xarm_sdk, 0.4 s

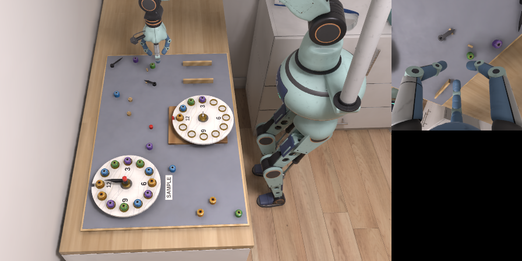R 570 -90 107, -1 1 -100, 11 -99 -1, 44, tips 0 -30 146, 26 15 146, -26 15 146. Base. Camera 469 1031 1126, -3 -59 -81, -100 4 0
arm.set_servo_cartesian([570.5, -90.3, 107.3, -179.6, 0.3, 6.1])
arm.set_gripper_position(264)
arm.move_thumb(0.0, -30.2, 146.5)
arm.move_index(25.8, 15.2, 146.5)
arm.move_middle(-26.1, 15.0, 146.3)
base.move(0.0, 0.0, 0.0)

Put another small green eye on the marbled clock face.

arm.set_servo_cartesian([597.9, -121.2, 76.3, -179.9, -0.1, 6.0])
arm.set_gripper_position(268)
arm.move_thumb(0.0, -29.8, 146.2)
arm.move_index(25.8, 14.9, 146.4)
arm.move_middle(-26.6, 14.9, 146.7)
base.move(0.1, 0.0, 0.0)
